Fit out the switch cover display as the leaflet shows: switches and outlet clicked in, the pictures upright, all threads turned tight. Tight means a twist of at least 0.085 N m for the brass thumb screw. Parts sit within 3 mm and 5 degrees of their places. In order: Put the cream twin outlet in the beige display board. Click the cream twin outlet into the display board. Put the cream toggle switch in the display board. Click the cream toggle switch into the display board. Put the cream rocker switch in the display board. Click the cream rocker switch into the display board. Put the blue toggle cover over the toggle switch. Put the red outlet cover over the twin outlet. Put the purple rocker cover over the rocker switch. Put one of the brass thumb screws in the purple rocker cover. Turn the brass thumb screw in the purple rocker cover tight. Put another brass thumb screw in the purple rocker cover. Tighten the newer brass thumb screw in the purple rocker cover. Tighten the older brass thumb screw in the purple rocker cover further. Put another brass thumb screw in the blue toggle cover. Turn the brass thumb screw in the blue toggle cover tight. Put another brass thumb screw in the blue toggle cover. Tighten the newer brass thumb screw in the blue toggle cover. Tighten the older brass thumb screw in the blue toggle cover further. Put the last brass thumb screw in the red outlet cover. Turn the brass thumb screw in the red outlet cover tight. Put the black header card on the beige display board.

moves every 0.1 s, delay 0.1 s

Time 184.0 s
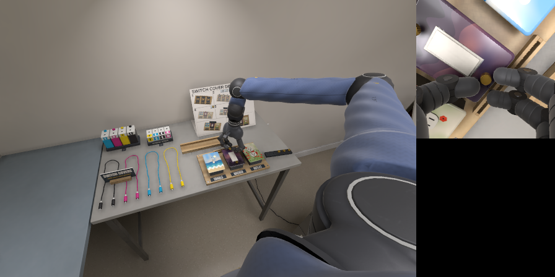C544 R530682417499600499418500558011t500482658i515518660m485514659e625571374 E468543

R496498499501452500500m500502501
R496498499501453500500
R496499498501453500500e496498503
R496498498501452500500e498496502
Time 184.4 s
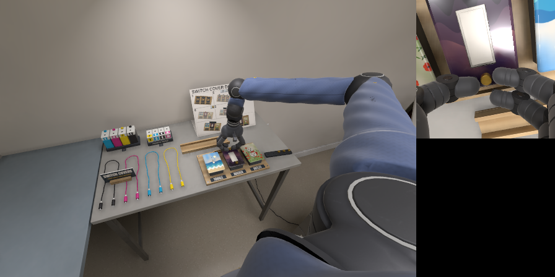C544 R529682417499600500401499490013t500481659i515517660m485516660e624571375 E468543

R497498497501452500500e497498502
R498498496501452499500
R498498496501452499500
R498498496500453500500
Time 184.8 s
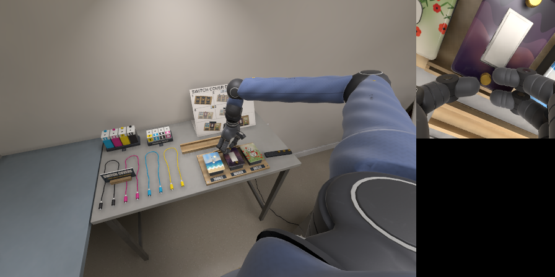C544 R527682416500600500432500426013t500481659i515517660m485517660e623570376 E468543

R498499496500453500500
R499499495501452500500e501495500
R500498495501452500500
R501497495500453500500i500500501
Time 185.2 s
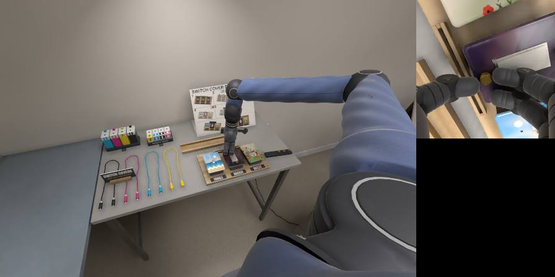C544 R527682415500600500488500401013t500481659i515517660m485517660e623569376 E468543

R501498496500453500500
R501499496501452500500
R501499496501452500500
R502498496501452500500e502495499
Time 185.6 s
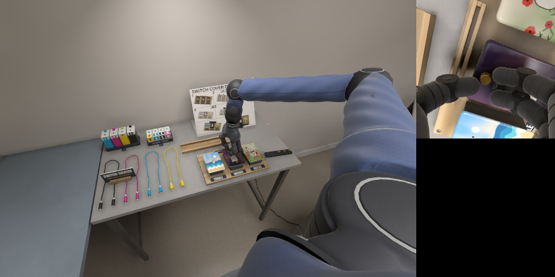C544 R527682414500600500564500423013t500481659i515517660m485517660e623568375 E468543

R503498497500452500500
R503498498500453500500
R502499498501459500500
R502499498501467500500t500502500i500498500m500499500
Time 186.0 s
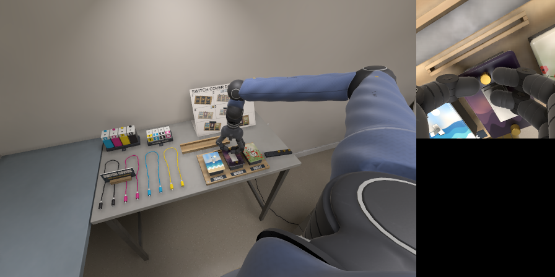C544 R528682413500600500597500475013t500481659i515517660m485517660e624566375 E468543

R501498498500479500500t500505500i500495500m500495500
Rt500505500i500495500
R500498499500498500500t500504500i500495500m500495500
Rt500499500i500500499m500495500
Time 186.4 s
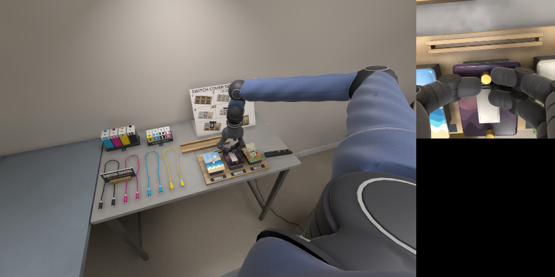C544 R529682413500600500599500517006t500485659i515515661m485513660e625566375 E468543

Rm500495500
Rt500500499i500498499m500501500
Rt500504498i500495498m500500499
Rt500507497i500493498m500498498
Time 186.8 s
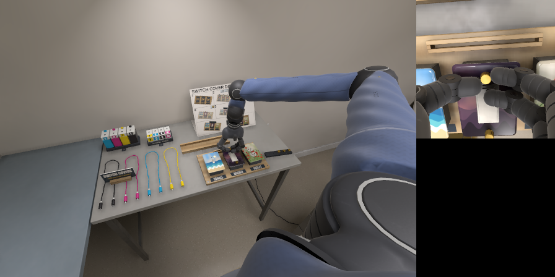C544 R529682413500600500598500518005t500484659i515515660m485509660e625566375 E468543

Rt500508496i500493497m500496497
R499498499500501500500
R499498499500509500500i500492497m500497499
R498498499500520500500
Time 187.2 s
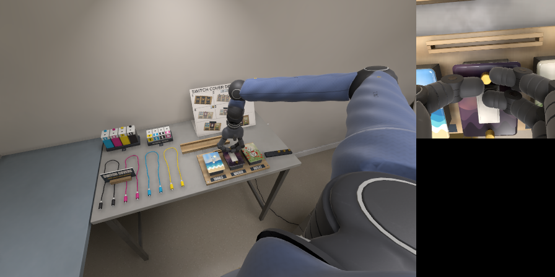C544 R529682413500600500599500515001t500487658i515513660m485506657e625566375 E468543

R498498499500532500500e498501501
R497498499500541500500
R497498500500546500500
R497498500500548500500
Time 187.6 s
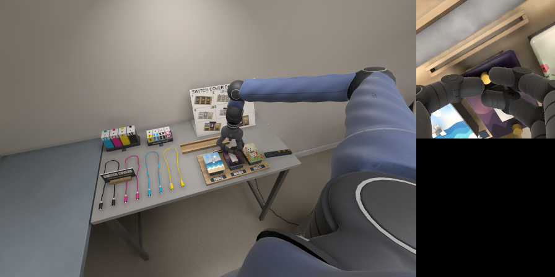C544 R528682413500600500594500465000t500487658i515513661m485505657e624567375 E468543

R497498501500548500500e497501502
R498498501499548500500
R498498502499548500500
R499498502500548500500
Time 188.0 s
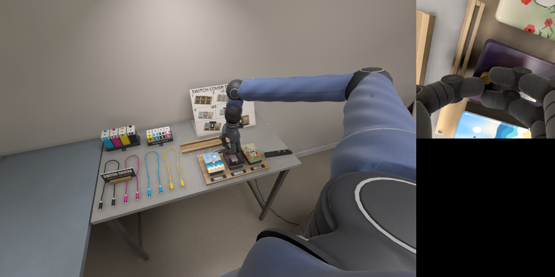C544 R527682414500600499547500412000t500487658i515513661m485505657e623568376 E468543

R500498502500548500500
R500498502500548500500e500501500
R501498502500548500500
R501498501500547500500
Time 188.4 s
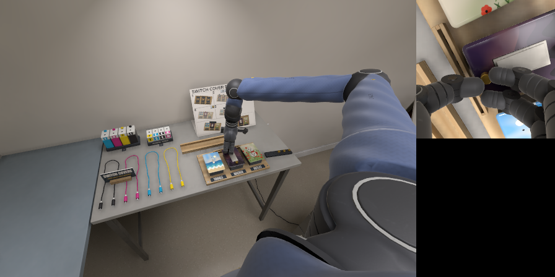C544 R527682416500600500477500403000t500487658i515513661m485505657e623569376 E468543

R502498501500547500500
R502498501500548500500e501502499
R503498500499548500500
R503498500499548500500
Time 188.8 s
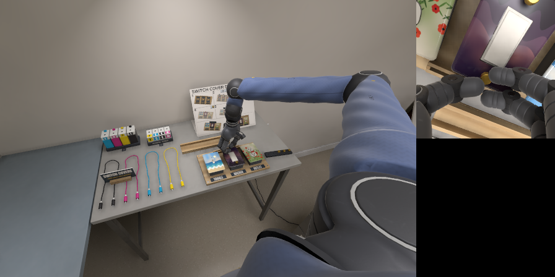C544 R528682417500600500419500442000t500487658i515513661m485505657e623570375 E468543

R503498499500548500500
R503498498500548500500e503500498
R503498498500548500500
R503498497500547500500
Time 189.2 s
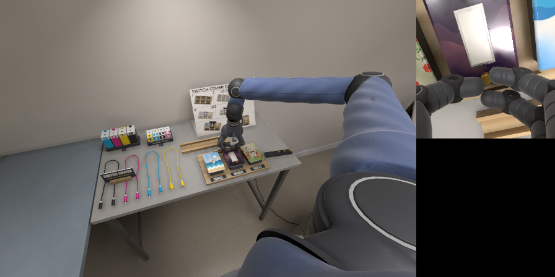C544 R529682417500600500401500510000t500487658i515513661m485505657e624570375 E468543

R503498497500547500500
R502498496500548500500
R502498496499548500500e503500498
R501498496499548500500t500506497i500491495e503500498
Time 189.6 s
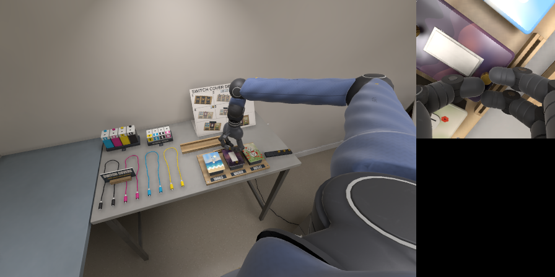C544 R530682416500600500432500573000t500487658i515513661m485505657e625572374 E468543

R501498495500548500500e504501497
R500498495500544500500e504502497
R500498496500536500500e501502499
R500498497500524500500
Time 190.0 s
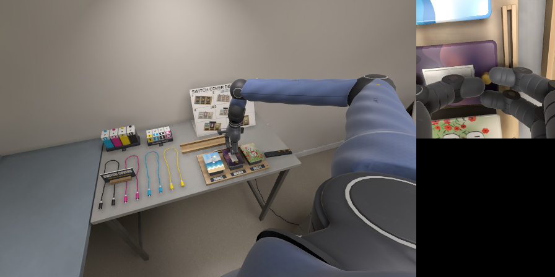C544 R531682415500600500486500599000t500487658i515513661m485505657e626572373 E468543

R499498498500511500500
R500498499500503500500t500504498i500492496m500501501
R500498499t500503498i500493496
Rt500504498
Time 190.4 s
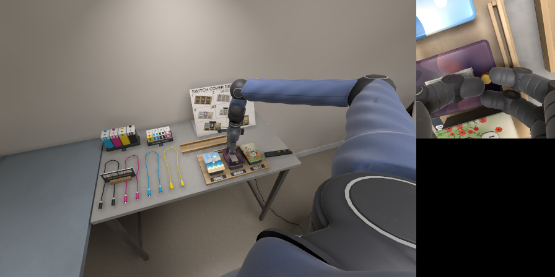C544 R531682415500600500508500600000t500487659i515513661m485505658e626572373 E468543

R499498498500500500500t500502499i500496498
R499498498500501500500t500501500i500499500m500500499
R499498499500497500500t500499500i500501500m500501500
R500499500500485500500t500497500i500502500m500503500
R499499501500472500500t500496499i500504499m500504500
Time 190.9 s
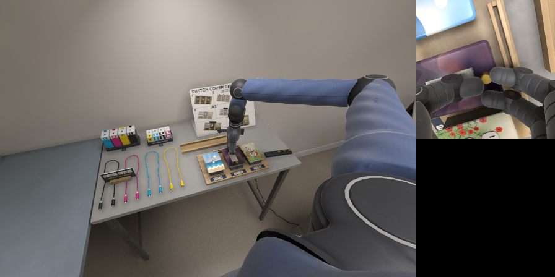C544 R531682415500600500507500600001t500486659i515514661m485506657e626572373 E468543

R499499501501461500500t500495499i500505499m500508500
R499498501501454500500t500496500i500503499m500508501
R498498501501452500500t500498500i500500499m500507502e496497503
R497498501500452500500t500500501i500499500
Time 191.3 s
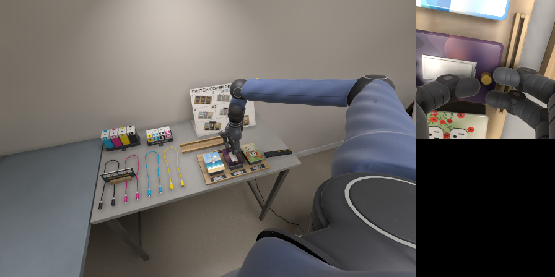C544 R531682416500600500454500589012t500481658i515519660m485512658e626572373 E468543

R497498501501452500500t500501500
R497499501501452500500i500499500m500501501
R496498500501452500500
R496498499501452500500e496497503
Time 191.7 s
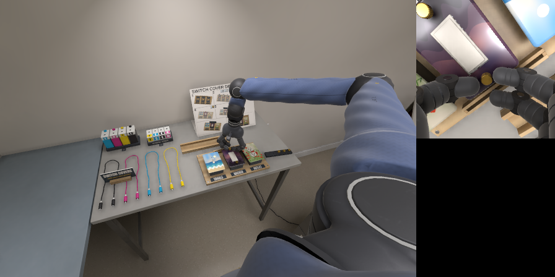C544 R530682417500600500407500537013t500481658i515518660m485516659e625571374 E468543

R496498498501452499500e496497503
R496498498501452500500e496497503
R497499497500453500500
R498498497500453500500
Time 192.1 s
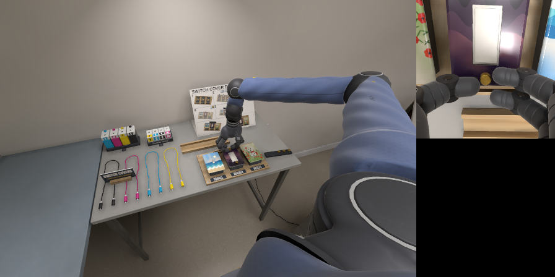C544 R528682417500600500406500466013t500481658i515517660m485516660e623570375 E468543

R497497497501452500500
R497498496501452500500
R498498496501452500500e499496501
R499498495501452500500
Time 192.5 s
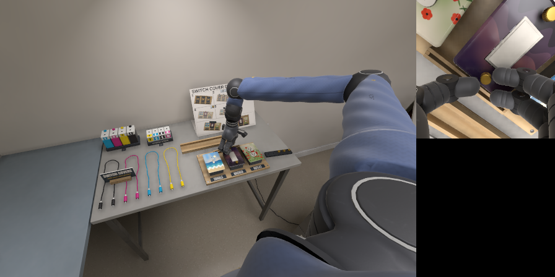C544 R527681416499600500452500412013t500481658i515517660m485516660e623569376 E468543

R499498495501452500500
R500499495500452500500
R501499496500452500500
R501498496501452500500
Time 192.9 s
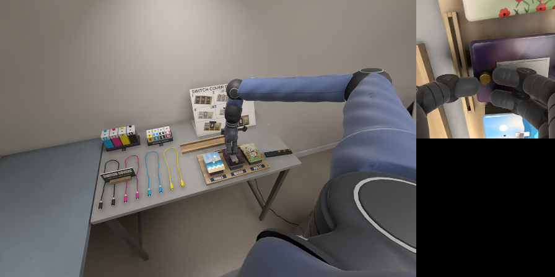C544 R527682415499600500513500401013t500482658i515517660m485516660e623568376 E468543

R501498496501452500500e502496499
R502498496501453500500e502495499
R502498497501453500500e502496499
R503499497501452500500
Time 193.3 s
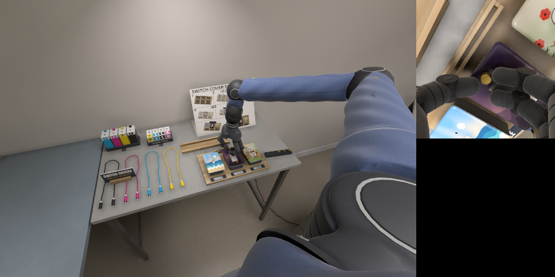C544 R528682413500600500581500441013t500482658i515517660m485516660e624567375 E468543

R503498498500454500500
R502498498500461500500
R501499498501471500500t500505500i500495500m500495500
R501499498501485500500
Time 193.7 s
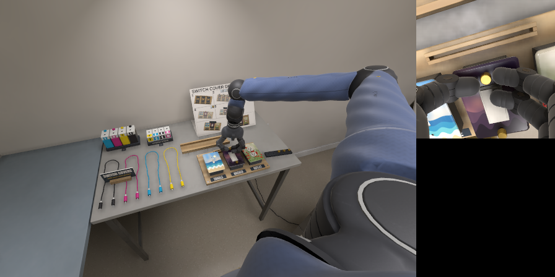C544 R529681413499600500600501503013t500482658i515517660m485516660e625566375 E468543

R500498499500495500500i500495500m500495500
Rt500499500i500501500m500495500
Rm500495500
Rt500500499i500498499m500500499
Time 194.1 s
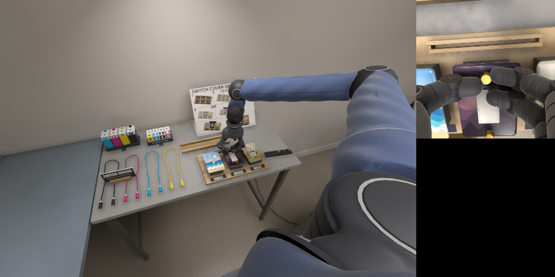C544 R529681413499600500598501518005t500485659i515515661m485511660e625566375 E468543

Rt500503498i500495498m500499499
Rt500506497i500493497m500498498
R500498498500503500500t500506497
R499498498500513500500t500503499i500496499m500499500
R498498498500525499500t500503499i500496498
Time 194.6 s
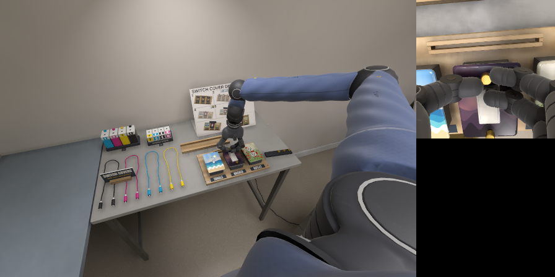C544 R529681413499600500599501516002t500486658i515514660m485508658e625566375 E468543

R498498499500536499500e497500502
R497499499500544500500t500504498i500495498m500499500
R497499500500547500500t500505497i500494497m500499499
R497499500500548500500t500506497m500498499
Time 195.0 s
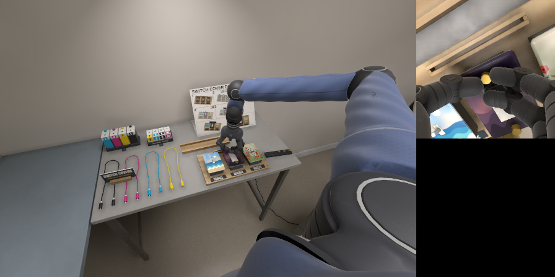C544 R528682413500600500594500466002t500486658i515514660m485508659e624567375 E468543

R497499501500548500500i500493497
R498498501500548500500t500507497m500498499e499500501
R499498501499548500500
R499499501499548500500
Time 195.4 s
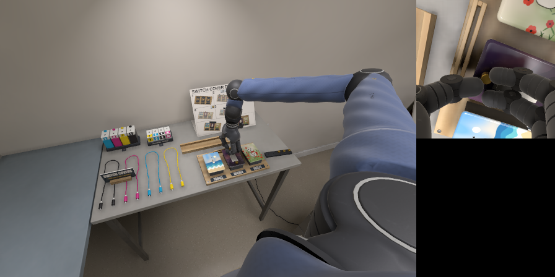C544 R527682414500600500548500413001t500486658i515513660m485506658e623568376 E468543

R500499501500548500500
R501499501500548500500
R501499501499548500500e500501500
R501499501499547500500
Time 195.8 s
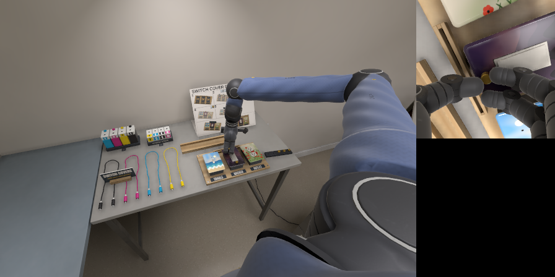C544 R527681416500600500479500402001t500486658i515514661m485505657e623569375 E468543

R502499500500547500500
R502499500500548500500
R502499500499548500500
R503499499499548500500e501501499
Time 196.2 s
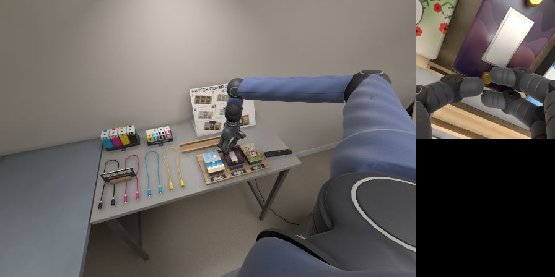C544 R528681417500600500420500440001t500486658i515514661m485505657e623570375 E468543

R503499499499548500500
R502499498500548500500
R502499498500548500500
R502499497500548500500
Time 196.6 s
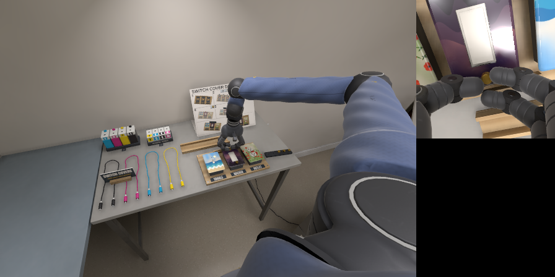C544 R529682417500600500400500508001t500486658i515514661m485505657e624571375 E468543

R502499497500548500500e503500498
R502499496500547501500
R501499496499547501500
R501499496499548500500
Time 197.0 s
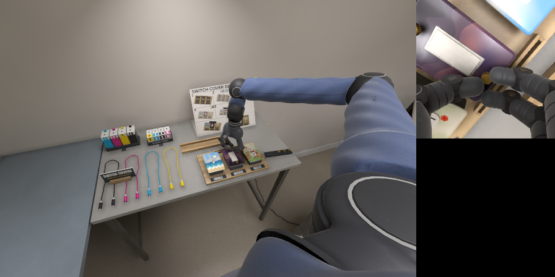C544 R530682416500600500430500572001t500486658i515514661m485505657e625571374 E468543

R500498496500548500500
R500498496500541500500e501500499
R500499497500532500500
R499499498500520500500
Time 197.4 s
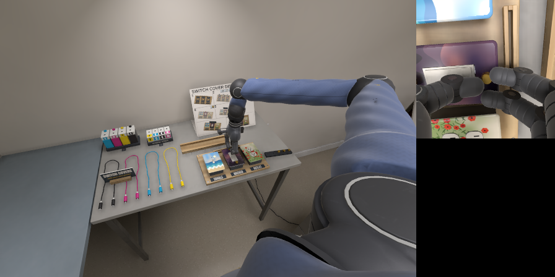C544 R531682415500600500484500599001t500486659i515514661m485505657e626572373 E468543

hold
hold
R500499499500500500500t500506497
R500499499501499500500t500502499i500497499
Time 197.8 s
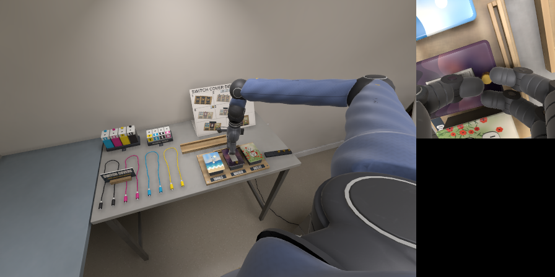C544 R531682415500600499509501600001t500486659i515514661m485505657e626572373 E468543

R499499500501489500500t500499500i500501500m500501500
R499499501500477500500t500498500i500502500m500502500
R499499501500465500500t500497500i500503500m500504500
R499499501501456500500t500496500i500504500m500505500
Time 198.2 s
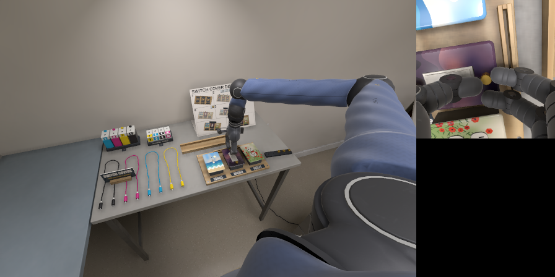C544 R531682415500600500493500600003t500485659i515515661m485506657e626572373 E468543

R499498501501452500500t500496500i500503500e499498501
R498498501501452500500t500496500i500501500
R497498501501452500500
R497498501500452500500t500501500m500505501e496498503
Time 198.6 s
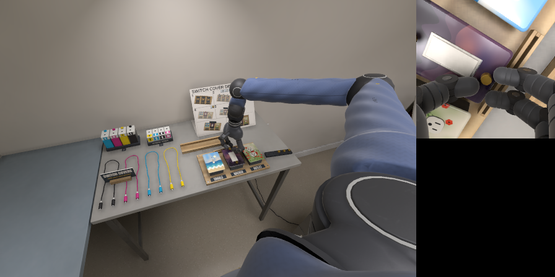C544 R530682416500600500425500566011t500480659i515518661m485510657e625571374 E468543

R496498501500452500500i500499499m500505502
R496498500501452500500m500505502
R496499499501452500500
R496498498501453500500m500502501e496497503
